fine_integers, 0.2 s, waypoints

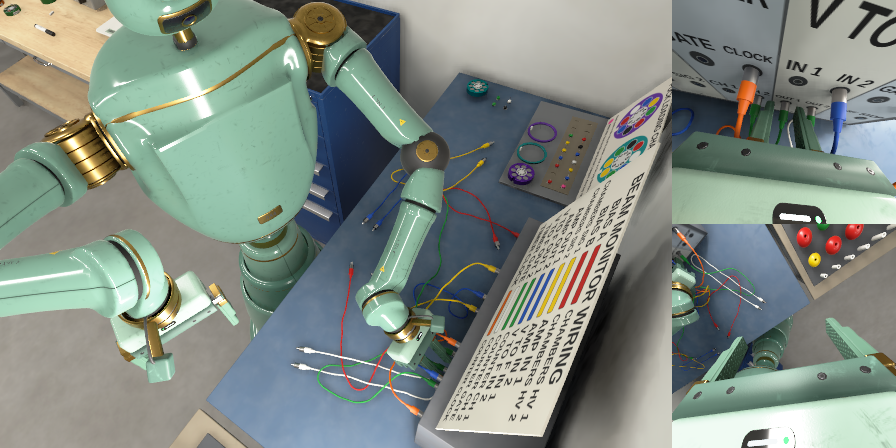R 420 -223 405, 0 0 -100, 0 -100 0, 110. L 593 123 68, 63 26 -73, 37 -93 -1, 28. Base. Camera 749 -115 993, -52 23 -82, 55 83 -11
42002,-22330,40513,31415,1,-31,11000,59269,12251,6768,-27468,-5293,-10742,2775,0,0,0

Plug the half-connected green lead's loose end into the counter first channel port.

41909,-22339,40547,31416,1,-9,11000,59054,12146,6877,-27455,-5278,-10781,2776,0,0,0
